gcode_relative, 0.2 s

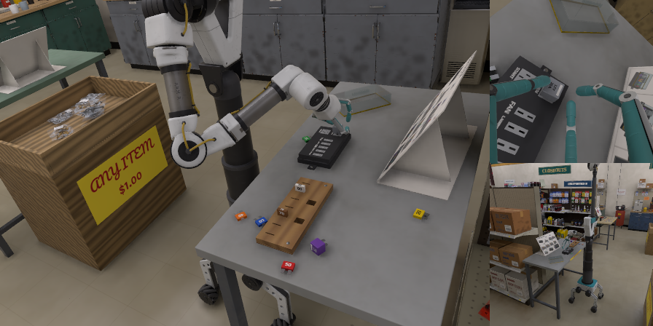R 386 105 963, 6 71 -70, 99 4 13, 37, tips 0 -42 199, 10 9 200, -17 9 202. Base. Camera 833 -1005 1636, -52 65 -55, 83 54 -15

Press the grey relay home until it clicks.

G91 G1 X6.2 Y0.1 Z-0.8 A-3.7 B-3.0 C-0.7 S34.4
M100 (thumb) 0.0 -1.2 0.4
M100 (index) 0.5 -1.1 0.0
M100 (middle) 1.7 -0.9 -0.9
